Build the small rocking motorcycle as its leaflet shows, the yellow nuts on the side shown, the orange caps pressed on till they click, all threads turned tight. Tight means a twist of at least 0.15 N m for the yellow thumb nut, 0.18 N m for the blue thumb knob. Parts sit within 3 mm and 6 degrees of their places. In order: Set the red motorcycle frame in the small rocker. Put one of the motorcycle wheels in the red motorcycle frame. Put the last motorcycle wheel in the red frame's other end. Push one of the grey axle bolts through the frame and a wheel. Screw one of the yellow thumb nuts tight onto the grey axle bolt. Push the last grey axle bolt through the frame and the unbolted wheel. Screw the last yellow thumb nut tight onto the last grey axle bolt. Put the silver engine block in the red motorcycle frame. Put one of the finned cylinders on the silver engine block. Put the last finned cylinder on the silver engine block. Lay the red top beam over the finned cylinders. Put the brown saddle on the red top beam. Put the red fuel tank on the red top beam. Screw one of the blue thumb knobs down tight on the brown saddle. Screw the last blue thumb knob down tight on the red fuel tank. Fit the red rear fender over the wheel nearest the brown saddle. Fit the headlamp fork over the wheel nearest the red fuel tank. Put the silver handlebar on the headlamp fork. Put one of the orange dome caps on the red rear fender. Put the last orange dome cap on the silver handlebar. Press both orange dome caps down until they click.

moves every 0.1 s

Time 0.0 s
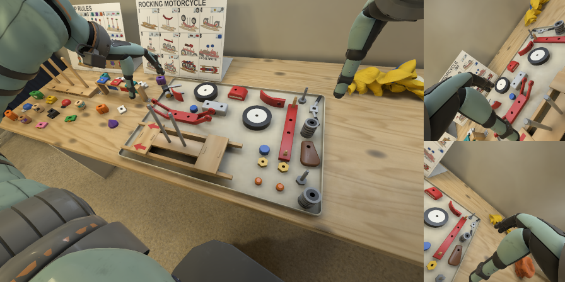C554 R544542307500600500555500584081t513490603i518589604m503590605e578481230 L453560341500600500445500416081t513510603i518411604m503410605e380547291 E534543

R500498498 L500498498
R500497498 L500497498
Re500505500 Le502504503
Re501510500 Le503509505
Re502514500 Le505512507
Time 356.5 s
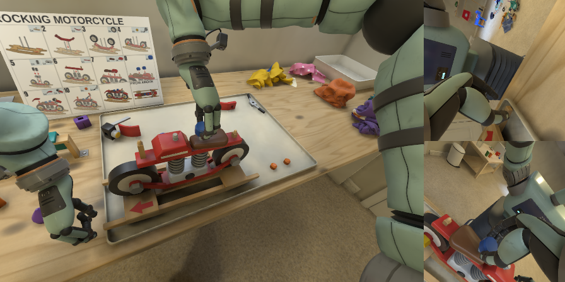C547 R504559314500600499539499408024t514520604i521556605m505557605e558502307 L455597278531594513461500592016t513481605i513440605m505464562e414502249 E475531

hold
hold
hold
L502501499
L505503500
L509507502
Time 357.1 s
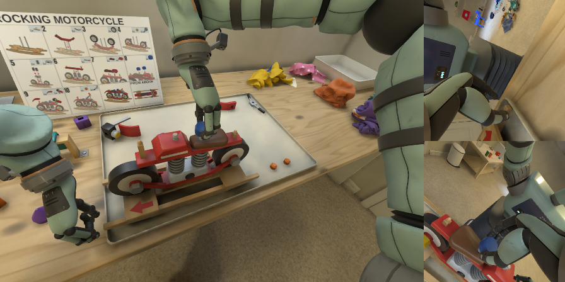C547 R504559314500600499539499408024t514520604i521556605m505557605e558502307 L456598279531594513461500592016t513481605i513440605m505464562e415503250 E475531

L511510503
L512511503
L511509504
L508507502
L505504501
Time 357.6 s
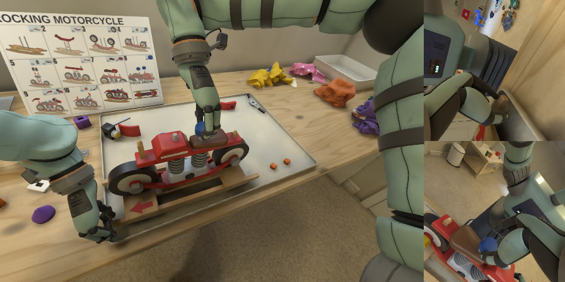C547 R504559314500600499539499408024t514520604i521556605m505557605e558502307 L461604281531594513461500592016t513481605i513440605m505464562e418508255 E475531

hold
hold
hold
Lt500493499i500504500
hold
Lt500493500i500504500
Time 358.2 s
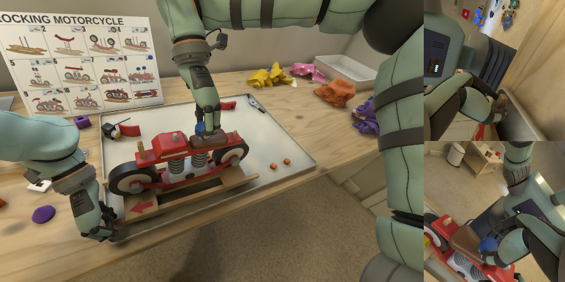C547 R504559314500600499539499408024t514520604i521556605m505557605e558502307 L462604281531594513461500592011t513477604i513443605m505464562e418508255 E475531

Li500504500
Lt500497500i500504500
Lt500496500i500504500
Lt500495500i500504500
Lt499499500i500504500
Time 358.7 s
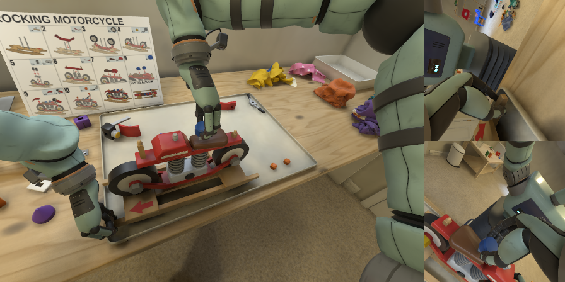C547 R504559314500600499539499408024t514520604i521556605m505557605e558502307 L462604281531594513461500592004t513472605i513448605m505464562e418508255 E475531

Lt499501499i500505500
Lt500497499i500501500
Lt501490498i501506498m500500499
Lt502484495i502511495m500500497
Lt502481494i503515494
Lm500500497
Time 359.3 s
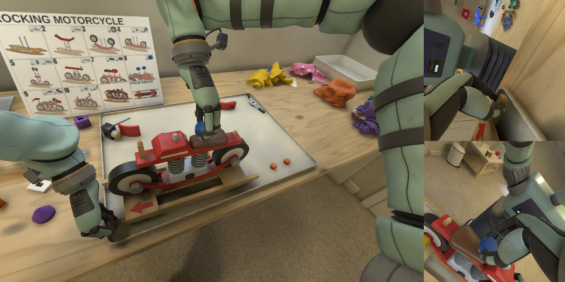C547 R504559314500600499539499408024t514520604i521556605m505557605e558502307 L462604281531594513461500592000t513470605i514451605m505463560e418508255 E475531

Lm500500497
hold
Lt501483493i501515494m500500497
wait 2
Lm500500498
R500500498
R500502498501500499500
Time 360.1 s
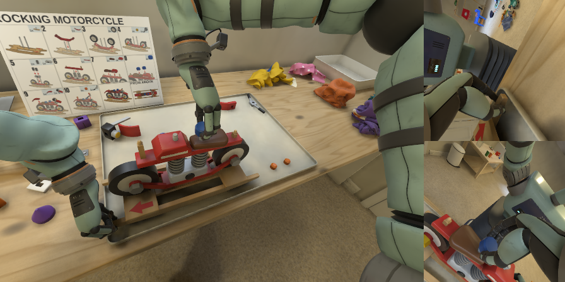C547 R504559314500600499539499408024t514520604i521556605m505557605e558502307 L462604281531594513461500592000t513470605i513451605m505463555e418508255 E475531

R500503499 Lm500499498
R500503499
R500503498
R500502498
R500502498
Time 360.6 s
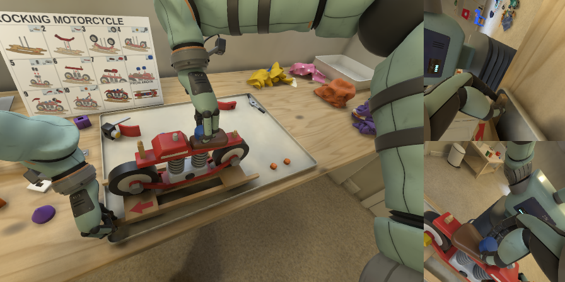C547 R504561314501600500539499408024t514520604i521556605m505557605e557503307 L462604281531594513461500592001t513470605i513451605m505462553e418508255 E475531

hold
hold
R500500499500509500500t500514496i498493498
R501500499500520500500t500515496i498492498
R501500499500529500500m499493498
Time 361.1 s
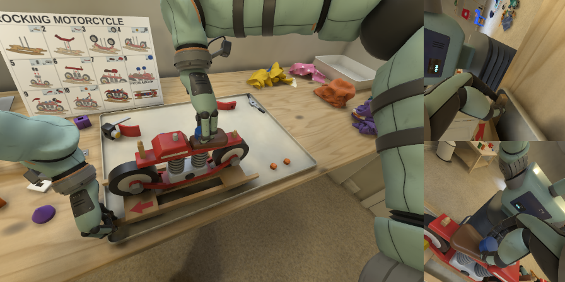C547 R504562314501600500525500403024t513520604i520556605m505557605e560504308 L462604281531594513461500592001t513470605i513451605m505462553e418508255 E475531

R500500499500536500500e525507501
R500500499500540501500
R500500499500541501500
R500500499500541500500e530502493
R500500499500540500500
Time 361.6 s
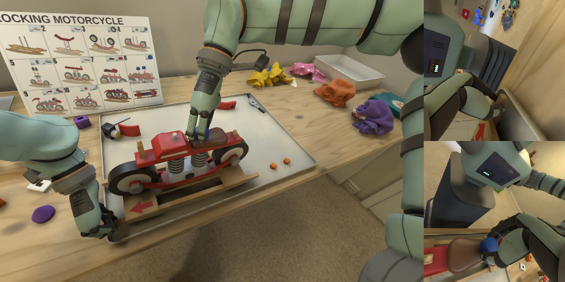C547 R504562314500600500461500408023t513520604i520556605m505557605e577506306 L461604281531594513461500592001t513470604i513451605m505462553e418508255 E475531

R500500499500540501500
R500500499499540501500
R500500499499540500500e524496485
R500500499500541500500e522497485
R500500499500541500500e522505489
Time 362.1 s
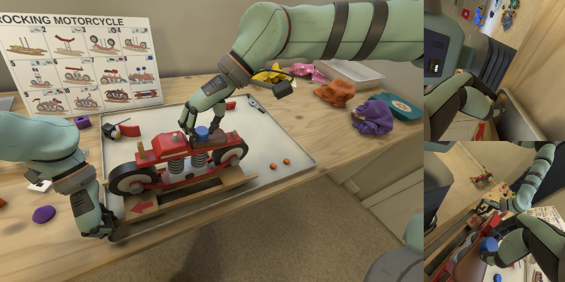C547 R504562315500600499405500469023t513520604i520556605m505557605e592505298 L461604281531594513461500592000t513469604i513450605m505462553e418508255 E475531

R501500499500539500500e516506492
R501500499500532501500
R500499499500524501500e505500496
R500499499500513500500
hold
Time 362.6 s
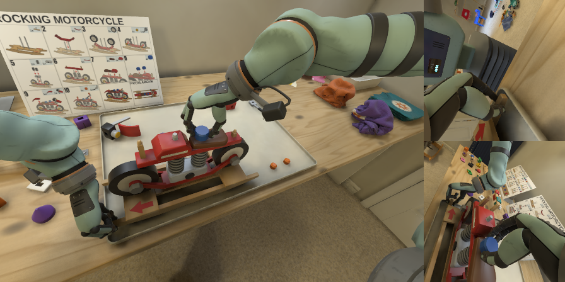C547 R504562314499600499402499520023t512521604i520556605m505557605e598506294 L461604281531594513461500592000t513469604i513450605m505462553e418508255 E475531

hold
R500500499501501499500t502511497i499494498m500494498 Lt503484494
Rt501504499i500498499m500498499e496494500
Rt500499500i500501500m500501500
R501499499500499499500t500499500i500501500
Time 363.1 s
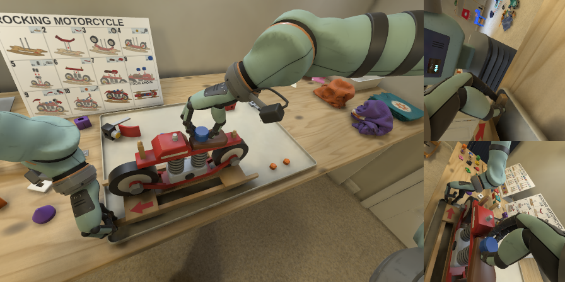C547 R504562315499600500402499521025t513519604i520557605m505558605e597505294 L461605282531594513461500592001t513469604i513450605m505462553e418509256 E475531

R500499499500490499500t500498500i500502500m500502500e498507506
R500499499500479500500t500498500i500502500m500502500
R500499499500468500500t500494500i500507500m500506500
R500498499500460500500
R499499499500457500500t500497500
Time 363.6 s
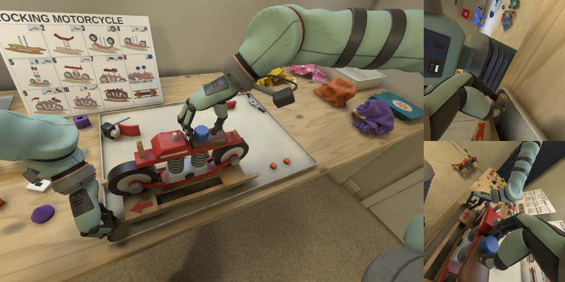C547 R504562314500600500403500475036t513515604i520564605m505563605e594509299 L461604281531594513461500592000t513469604i513450605m505462553e418508255 E475531

R499499499500456500500m501501500
R499499499500456500500
R499499498500456500500i500499500
R499498498500456500500
R500499499500457499500e459496512
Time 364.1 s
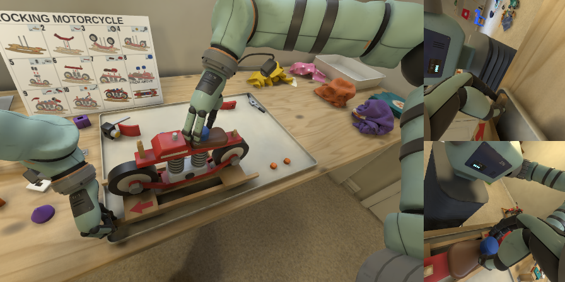C547 R504562314500600499454499411038t513514604i520565605m506565605e579511308 L462604281531594513461500592000t513469604i513450605m505462553e418508255 E475531

R500499499501457499500
R499499499501456499500
R499499499501456499500
R500499499501456499500
R500498498501456499500e466487494
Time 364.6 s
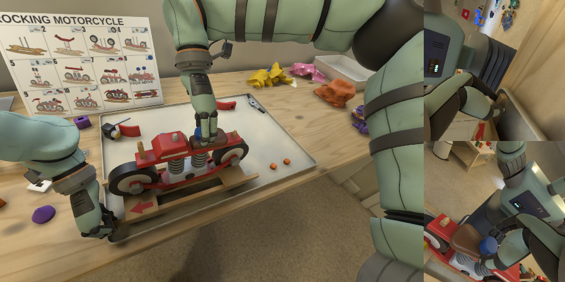C547 R504562314500600499535499406038t513514604i520564605m506564605e560507310 L462604281531594513461500592000t513469604i513450605m505462553e418508255 E475531

R500498498502456499500
R501499499502456499500
R501499500501456499500
R501498500501456500500
R501498499501456500500
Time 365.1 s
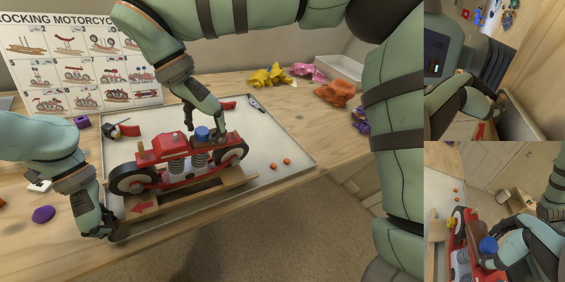C547 R504562314501600500593499464038t513514604i520564605m506564605e548498304 L462604281531594513461500592000t513469604i513450605m505462553e418508255 E475531

R500498499501456500500
R500498499501456500500
R501498499501457500500
R501498499500457500500
R500498499500457500500
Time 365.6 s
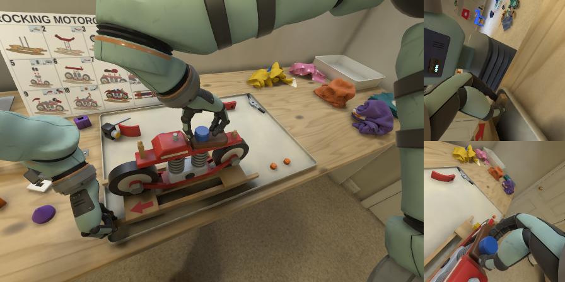C547 R504562314500600501592499539038t513514604i520564605m506564605e551491298 L462604281531594513461500592001t513469604i513450605m505462553e418508255 E475531

R500498499500457500500
R500498499500457500500
R500498498500457500500
R501498498500457500500e537512505
R501498499500457500500
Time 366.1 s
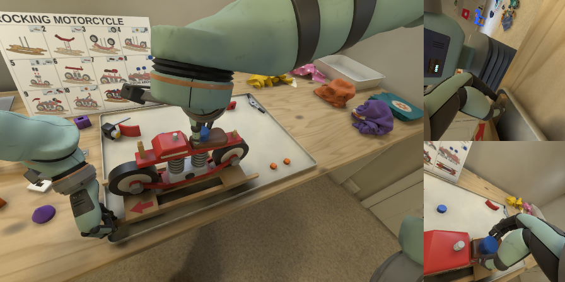C547 R504562314500600501524499597038t513514604i520564605m506564605e568491298 L462604281531594513461500592001t513470604i513450605m505462553e418508255 E475531

R500498500500457501500
R500499499499457500500
R501499499499457500500
R501498499499459501500
R500498499500466501500
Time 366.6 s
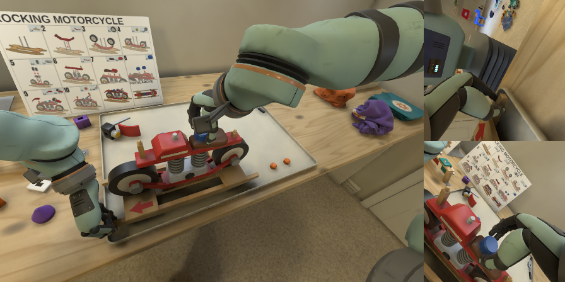C547 R504562314500600501451500587038t513514604i520564605m506564605e591503297 L462604281531594513461500592001t513469604i513450605m505462553e418508255 E475531

R500498500500474501500
R500499500499486500500
hold
hold
hold
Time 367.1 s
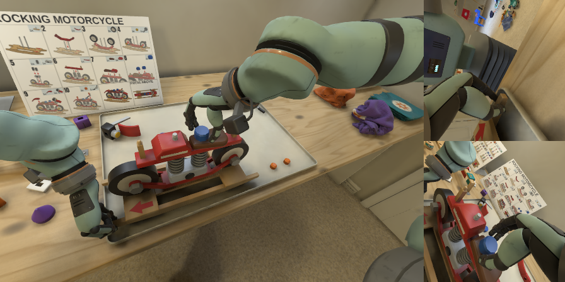C547 R504562315500600500426499567038t513514604i520564605m506564605e596507296 L462604281531594513461500592001t513469604i513450605m505462553e418508255 E475531

hold
R499498498t500502501i500497500m500497500
R499498498499500501500t500504501i500495500m500495500
R499498498t500505500i500495500m500495500
R500498498500500500500t500505500i500495500m500495500
Rt500505500i500495500m500495500
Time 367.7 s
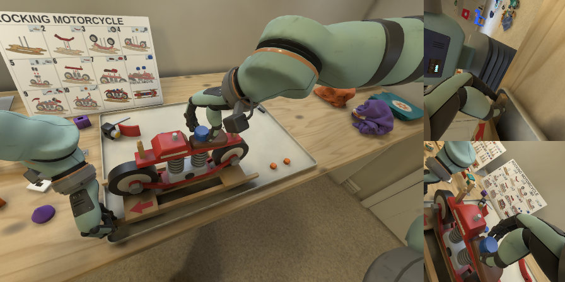C547 R504562314499600499426499567030t513517605i520560605m506560605e596507296 L461604281531594513461500592001t513469604i513450605m505462553e418508255 E475531

Rt500504500i500495500m500499500
Rt500502499i499498499m500498499
R500498498500502500500t501508498i499496499m500495498 Lt501484494i503516493
R500498498500510500500t501514496i499493498m500492497
R499498499500521500500t502516496i499491498m499491497e484488503
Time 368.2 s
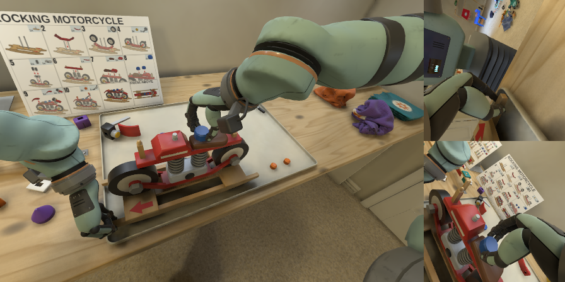C547 R504562314499600499434500575025t512521604i520557605m506558605e595506296 L461604281531594513461500592000t513469604i513451605m505462553e418508255 E475531

R499499499500532499500
R500498498500540499500t502516496
R499498498501543500500
R499499499501544500500i498491498e454478502
R500498499500544499500
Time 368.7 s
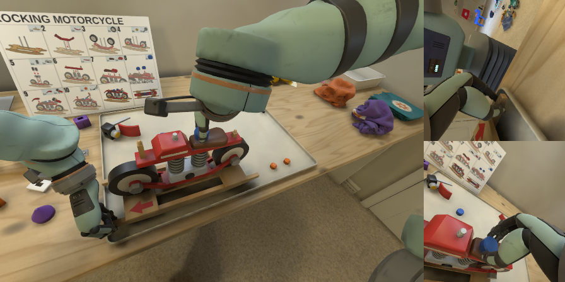C547 R504562314498600500506500600024t512521604i520557605m505557605e577495298 L462604281531594513461500592000t513470604i513451605m505462553e418508255 E475531

R500498498500544499500
R500499498500544499500
R500499498500543499500
R500498499500543499500
R500499498500543499500
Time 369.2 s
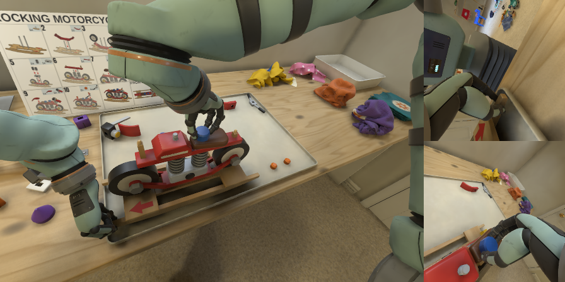C547 R504562314500600500573500568024t512521604i520557606m505557605e556491298 L462604281531594513461500592000t513469604i513451605m505462553e418508255 E475531

R500499498500543500500
R500498499501543500500
R500499499500543499500
R500499498500543500500
R500499498500543500500
